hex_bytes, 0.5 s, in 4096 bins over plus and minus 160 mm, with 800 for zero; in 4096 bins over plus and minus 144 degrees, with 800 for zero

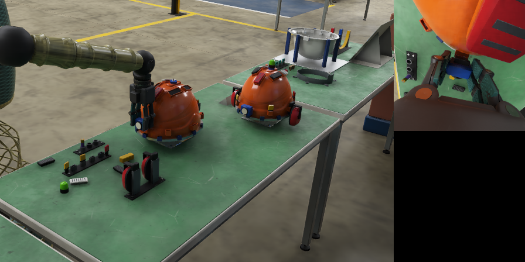R -164 750 1618, 0 100 0, 81 0 -59, 47. Base. Camera 875, 2 43 90, 100 -5 0

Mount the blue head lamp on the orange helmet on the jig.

7F97FC86D800800800AB1800800800
